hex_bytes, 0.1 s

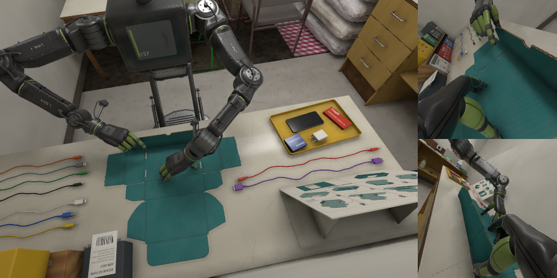R -327 709 409, 43 89 -16, 83 -46 -31, 53, tips 15 0 124, 15 93 125, 6 44 74, -10 40 66, -22 40 59. L -150 742 318, -3 100 -3, 98 3 19, 96, tips 13 14 122, 21 -105 125, 2 -105 124, -13 -107 122, -28 -104 102. Base. Camera 755, -4 85 52, 100 5 0

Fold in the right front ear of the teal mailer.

7AB8668217FA86E72972780080080080080080080080080080080080080080080080080080080080080000F80C7FA800800800800800800800800800800800800800800800800
